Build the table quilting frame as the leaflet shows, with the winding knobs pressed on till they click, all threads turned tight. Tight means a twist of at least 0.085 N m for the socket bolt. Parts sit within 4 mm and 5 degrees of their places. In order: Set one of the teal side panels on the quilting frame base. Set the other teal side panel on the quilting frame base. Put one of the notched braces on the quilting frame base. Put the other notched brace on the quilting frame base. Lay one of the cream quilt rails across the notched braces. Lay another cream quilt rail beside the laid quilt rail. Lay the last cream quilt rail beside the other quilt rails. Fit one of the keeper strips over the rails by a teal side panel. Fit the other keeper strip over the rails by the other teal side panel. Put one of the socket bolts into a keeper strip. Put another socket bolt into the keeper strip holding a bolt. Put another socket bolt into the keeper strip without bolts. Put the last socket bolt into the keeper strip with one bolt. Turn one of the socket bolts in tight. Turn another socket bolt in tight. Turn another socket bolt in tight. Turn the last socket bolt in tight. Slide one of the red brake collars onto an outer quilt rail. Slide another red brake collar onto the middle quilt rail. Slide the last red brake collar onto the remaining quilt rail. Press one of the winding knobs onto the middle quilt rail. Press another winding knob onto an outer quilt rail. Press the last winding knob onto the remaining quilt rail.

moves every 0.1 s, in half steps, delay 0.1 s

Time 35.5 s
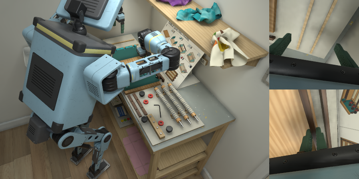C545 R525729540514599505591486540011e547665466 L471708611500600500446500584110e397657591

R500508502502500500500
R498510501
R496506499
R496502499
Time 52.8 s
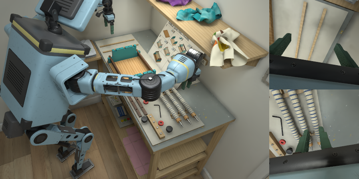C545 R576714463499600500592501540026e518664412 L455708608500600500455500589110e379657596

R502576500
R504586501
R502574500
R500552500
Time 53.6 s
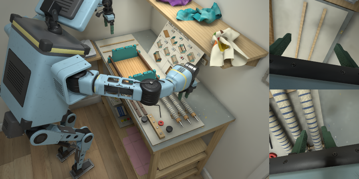C545 R576736463499600500592501540037e518671413 L455708608500600500455500589110e378657596

R499530498
R499536498
R500530500
R498518500
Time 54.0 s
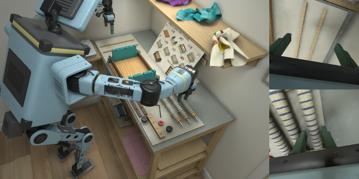C545 R576742463499600500591501540037e518674414 L455708608500600500455500589110e379657596

hold
hold
hold
R502498500500500500463
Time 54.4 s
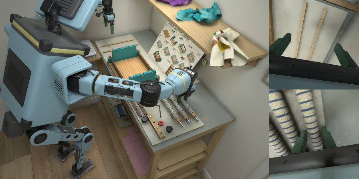C545 R576743463499600500591501540037e518674414 L455708608500600500455500589110e378657596

hold
R500500500
hold
hold
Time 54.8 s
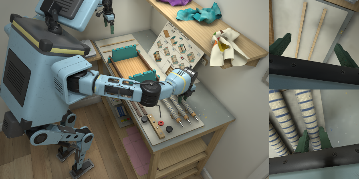C545 R576743463499600500591501540025e518674414 L455708608500600500455500589110e379657596

hold
R498486501
R497462503
R488440516
R469430536
R454430555e503468507
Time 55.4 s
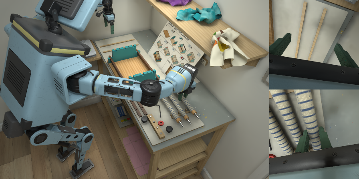C545 R574734465499600500592501540025e518670412 L455708608500600500455500589110e379657596

R445438567
R440444572
R440450572498500500500
R439450574
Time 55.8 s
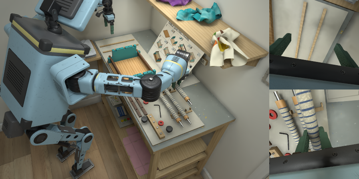C545 R562721479500600499592501540025e519665417 L455708608500600500455500589110e379657596

R437452576
R435462577
R434474579e502482554
R434484581498500500500e498484559
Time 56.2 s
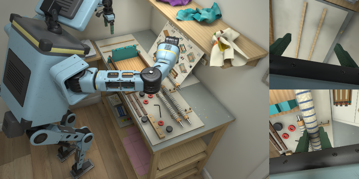C545 R548712496500600498592501540025e520662427 L455708608500600500455500589110e379657596

R431490582e497488567
R429496584
R431500582
R434500581500500500500
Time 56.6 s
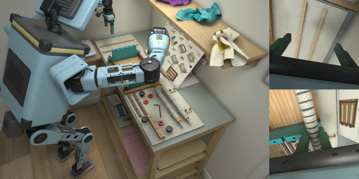C545 R532710514501600497592501540025e518660442 L455708608500600500455500589110e379657596

R434502579
R441506568
R458512550500500500500
R477510529
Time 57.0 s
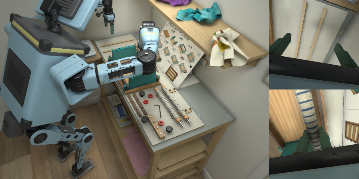C545 R519712530501600496592501540025e514661456 L454708608500600500455500589110e379657596

R491504510
hold
hold
hold
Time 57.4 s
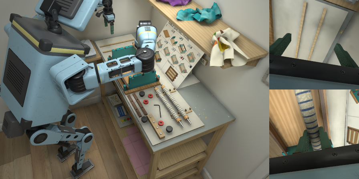C545 R517713533501600497592501540025e514661458 L455708608500600500455500589110e379657596

R500502500
R500504500
R500506502
R500508502
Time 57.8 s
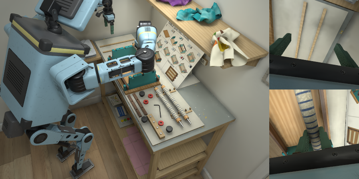C545 R517714533501600497592501540025e514662458 L455708608500600500455500589110e379657596

R500506502
R497502505
R496502507
R499504504502500500500
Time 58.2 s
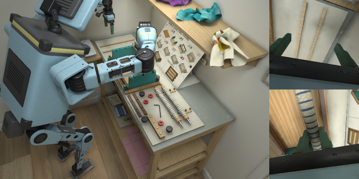C545 R517715534501600496592501540025e514662459 L455708608500600500455500589110e379657596

R500506502504500501500
R500506500506500501500
R500508500
R500510500
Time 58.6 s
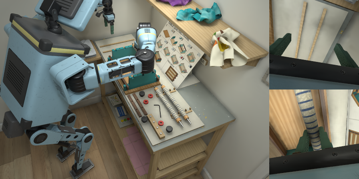C545 R517717534500600499592500540025e514663457 L455708608500600500455500589110e379657596

R500510500
R500510498
R500512498
R500510500
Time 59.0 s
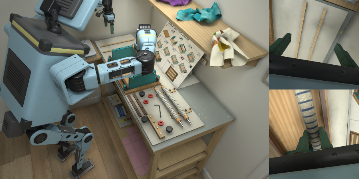C545 R517719534500600499592500540025e514665457 L454708608500600500455500589110e378657596

R500506500
hold
hold
R500500500
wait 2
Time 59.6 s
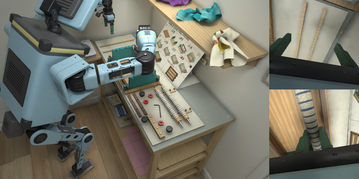C545 R517720534500600499592500540025e514665457 L455708608500600500455500589110e379657596

hold
R500498500
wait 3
R500498500500500500513
R500500500
hold
hold
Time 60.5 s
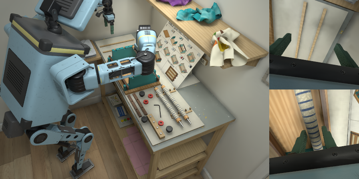C545 R517720534500600499592500540038e514665457 L455708608500600500455500589110e379657596

hold
R500488500
R502468499
R510456486
R520460468
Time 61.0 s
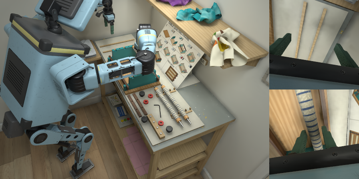C545 R517715533500600500592500540038e515662456 L455708608500600500455500589110e378657596

R535470447
R546482429
R550492417500500500500
R553498416
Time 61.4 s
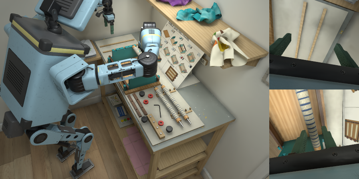C545 R525709520500600500592500540038e518661442 L455708608500600500455500589110e379657596

R553500416
R553502416
R552504418
R553506416e498500432
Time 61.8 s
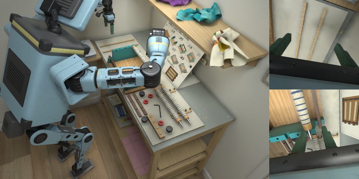C545 R537709502500600500592500540038e520662425 L454708608500600500455500589110e378657596

R550516417e495500435
R547530423
R546544427
R546552429
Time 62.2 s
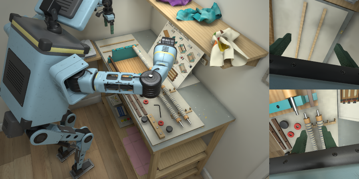C545 R548714484500600500592500540038e518664412 L454708608500600500455500589110e378657596

R545554430
R543556430
R541554432
R540552433
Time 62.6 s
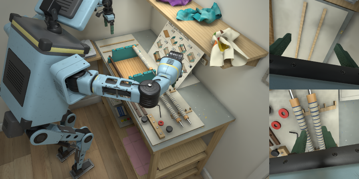C545 R557726469500600500592500540038e516669403 L454708608500600500455500589110e378657596

R536544445500500500500
R526532459
R514518477
hold
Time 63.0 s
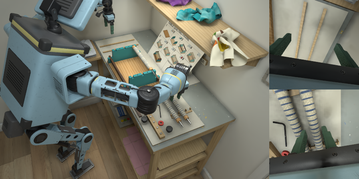C545 R564735458499600500592501540038e515671400 L455708608500600500455500589110e378656596

R500502500
R500500500
R500500500500500500496
hold
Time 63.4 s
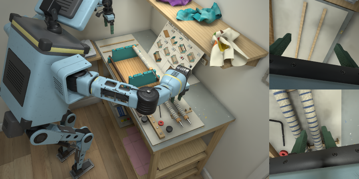C545 R564735457500600500592500540034e515671400 L455708608500600500455500589110e378656596

hold
R500510500
R500526500
R500534500
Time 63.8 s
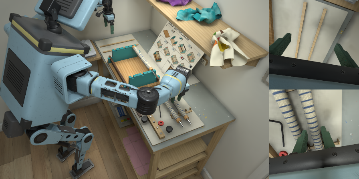C545 R564738457500600500592501540034e515672400 L454708608500600500455500589110e378656596

R500532502
R500522500
R500510500
hold
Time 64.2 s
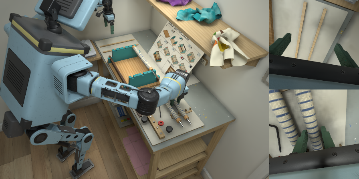C545 R564743457500600500592500540034e515673401 L455708608500600500455500589110e379656596

R500500500
R500500500500500500466
hold
hold
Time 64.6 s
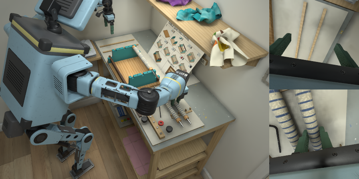C545 R564743458500600500592500540025e515673401 L455708608500600500455500589110e379656596

hold
hold
R500484500
R500460500
R500434502
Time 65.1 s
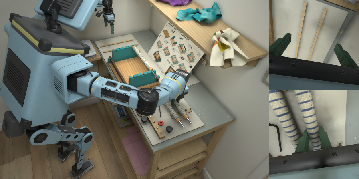C545 R564739457500600500592500540025e515672400 L455708608500600500455500589110e378657596

R497412503e498468491
R494402509
R489402514
R475416529
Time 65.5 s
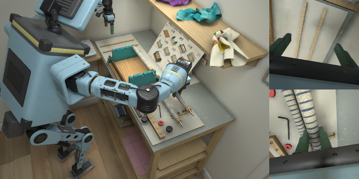C545 R563719459500600500592500540025e515666399 L455708608500600500455500589110e378657596

R458436548
R444460563498500500500
R436480571
R434492573e510490535
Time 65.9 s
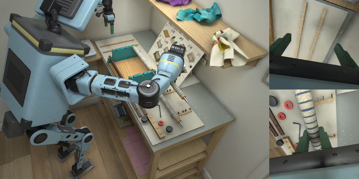C545 R552710472500600499592500540025e516664404 L455708608500600500455500589110e379657596

R432494572
R431494574
R431496574498500500500
R431496574
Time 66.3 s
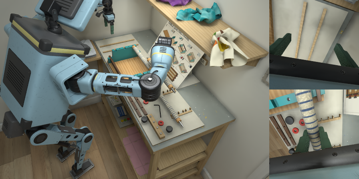C545 R537709488501600498592500540025e519662415 L455708608500600500455500589110e379657596

R433496575e506488561
R434498573
R432500572
R431502574
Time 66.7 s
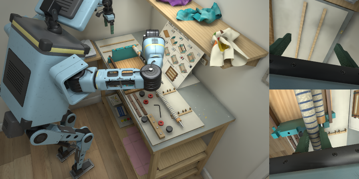C545 R522709504501600497592500540025e520661429 L455708608500600500455500589110e379657596

R433502575498500500500
R436506571
R436512569
R447516557e486498558
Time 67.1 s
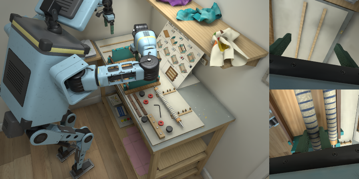C545 R507710520501600496592501540025e517661446 L455708608500600500455500589110e379657596

R462516540
R478510522
hold
R500498502
